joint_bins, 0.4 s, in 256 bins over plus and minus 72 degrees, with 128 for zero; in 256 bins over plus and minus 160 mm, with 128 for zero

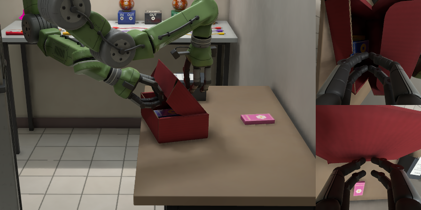R joints -17 5 30 74 145 132 60, 502 -13 132, 0 22 -98, -4 97 22, 11, tips 18 -13 146, 18 14 146, -18 13 146, -18 -14 146. L joints -68 -35 29 93 99 83 57, 378 -12 106, 85 0 -53, 53 0 85, 0, tips 18 7 146, 18 -6 146, -18 -7 147, -18 5 146. Torso joints 794. Base. Camera -12 -1379 625, 26 90 -36, 96 -28 0

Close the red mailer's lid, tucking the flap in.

128 127 128 128 128 127 128 26 129 127 128 128 128 128 128 128 128 128 128 128 116 125 128 130 122 140 131 0 128 128 128 128 128 128 128 127 127 128 128 128 128 128 128 128
